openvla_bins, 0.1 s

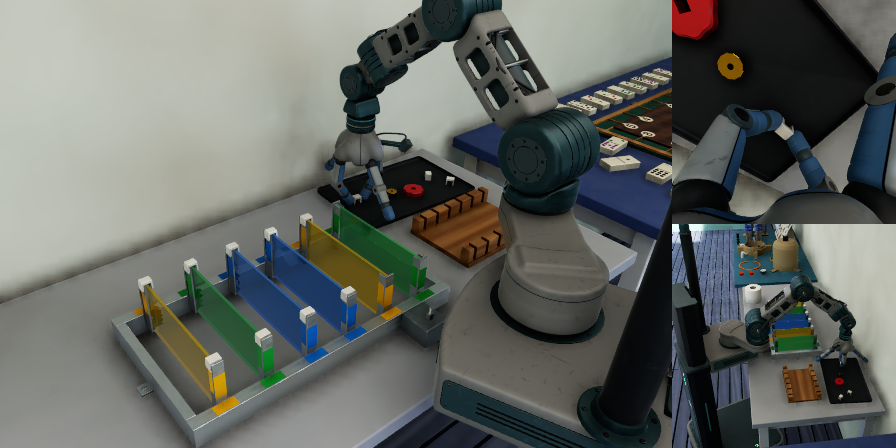R 46 -64 1348, -3 84 54, -86 25 -44, 15, tips 0 -16 158, 124 0 138, 0 18 158, -124 0 138. Base. Camera 692, 2 -84 -54

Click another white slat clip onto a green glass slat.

128 125 126 128 128 128 0 128 132 126 125 128 131 128 122 124 130 128 130 128 128 128
